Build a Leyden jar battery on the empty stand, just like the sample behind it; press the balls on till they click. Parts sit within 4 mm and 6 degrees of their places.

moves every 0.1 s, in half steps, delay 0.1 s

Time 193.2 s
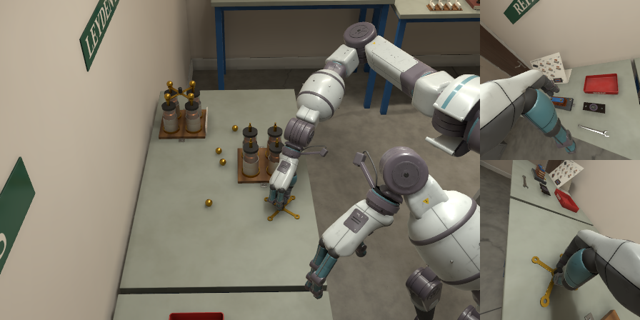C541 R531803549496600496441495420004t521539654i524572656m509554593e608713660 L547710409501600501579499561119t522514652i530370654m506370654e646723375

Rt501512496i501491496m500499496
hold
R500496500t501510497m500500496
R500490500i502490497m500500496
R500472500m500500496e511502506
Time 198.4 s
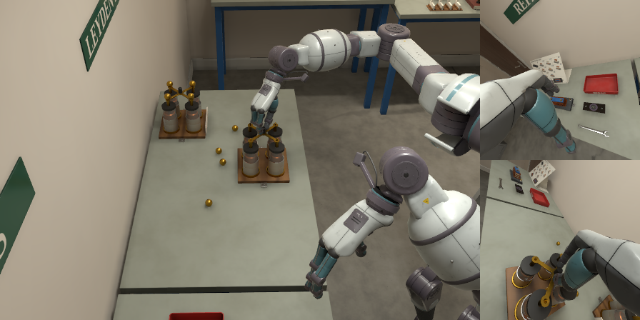C541 R517764604495600496434494425007t522539653i524575655m509556579e638717669 L547710409501600501579499561119t522514652i530370654m506370654e646723375

Rt500494500m500499505
Rm500499508
Rm500499506
Rt500499500m500499505
Rt500500501m500500503
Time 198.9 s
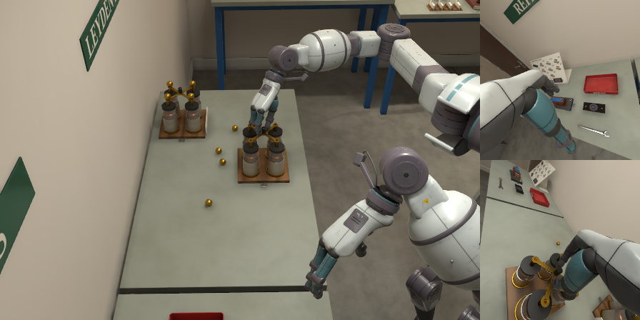C541 R517764604495600496434494425016t522531653i523581655m509554590e638717669 L547710409501600501579499561119t522514652i530370654m506370654e646723375

hold
R500490500t500501501
R500472500t500501500
R500466500t500503500e500500500
R500480500e500504500
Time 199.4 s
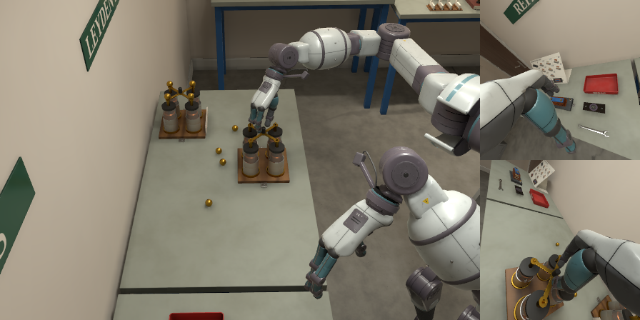C541 R517761604495600496434494425015t522532654i523581655m509554593e638717669 L547710409501600501579499561119t522514652i530370654m506370654e646723375

hold
hold
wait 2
Ri500501500
Rt499495501i500508501m499500505
Rt499481502i500523502m499502523
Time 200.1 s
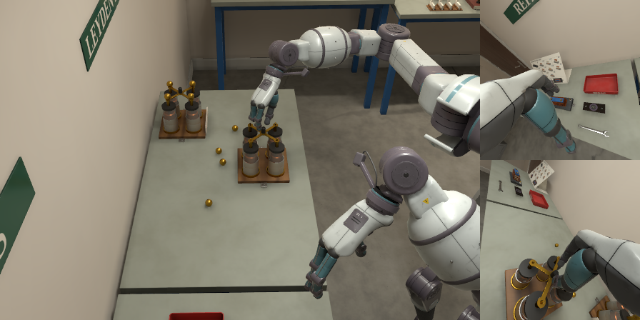C541 R517759604495600496434494425013t522535654i523581655m509554593e637717669 L547710409501600501579499561119t522514652i530370654m506370654e646723375

Rt500466501i501536500m497527550
Rt501461498i505537498m497566554
Rt501469496i506523497m498564536
Ri505513497m500544510
Rm501521500
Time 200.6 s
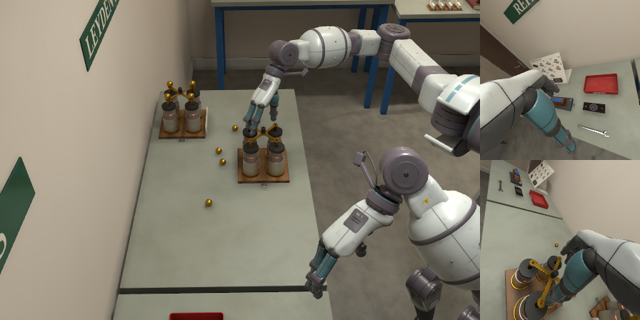C541 R517759604495600496434494425103t522493654i527624655m505609654e637717669 L547710409501600501579499561119t522514652i530370654m506370654e646723375

hold
hold
R487494501t500501500i500494501m500497500
R474490502501500499500t500504501i500491501m500492500
R465488501t500508501i500489501m500489500
